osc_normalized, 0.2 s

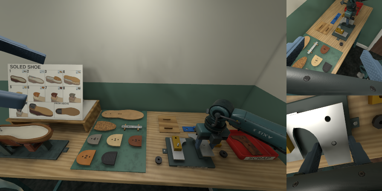R 464 -189 77, 1 -1 -100, 17 -98 1, 52. L 245 238 466, 56 -61 -56, -81 -53 -23, 110. Base. Camera 117 18 532, 83 17 -54, 21 -98 0

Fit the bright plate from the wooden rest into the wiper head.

[0.001, -0.001, -0.031, 0.000, 0.000, 0.000, 0.24, 0.000, 0.000, 0.000, 0.000, 0.000, 0.000, -1.00, 0.000, 0.000, 0.000]
